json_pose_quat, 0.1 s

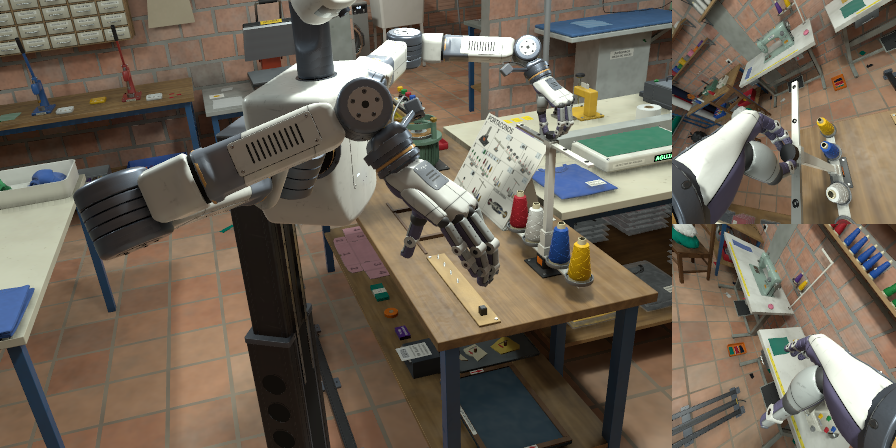R 358 -419 561, 0 -1 -100, 96 -29 0, 96, tips 15 -12 123, 21 106 124, 4 106 125, -13 107 122, -28 104 102. L 489 539 412, 0 0 -100, -80 60 0, 20, tips 15 -29 124, 24 -64 126, 6 -63 125, -10 -41 57, -22 -41 51. Base. Camera 471 -1135 976, -31 84 -44, 95 30 -10
{"right": {"position": [0.358, -0.419, 0.561], "rotation": [0.002, 0.804, 0.595, -0.002], "gripper": 0.096, "thumb": [0.015, -0.012, 0.123], "index": [0.021, 0.106, 0.124], "middle": [0.004, 0.106, 0.125], "ring": [-0.013, 0.107, 0.122], "little": [-0.028, 0.104, 0.102]}, "left": {"position": [0.489, 0.539, 0.412], "rotation": [0.001, 0.449, -0.893, -0.001], "gripper": 0.020, "thumb": [0.015, -0.029, 0.124], "index": [0.024, -0.064, 0.126], "middle": [0.006, -0.063, 0.125], "ring": [-0.010, -0.041, 0.057], "little": [-0.022, -0.041, 0.051]}, "base": [0.000, 0.000, 0.000]}

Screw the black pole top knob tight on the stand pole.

{"right": {"position": [0.358, -0.420, 0.561]}, "left": {"position": [0.490, 0.538, 0.412], "rotation": [0.001, 0.388, -0.922, -0.001], "gripper": 0.006, "thumb": [0.016, -0.046, 0.119], "index": [0.022, -0.055, 0.123], "middle": [0.006, -0.057, 0.123], "ring": [-0.010, -0.042, 0.056]}}
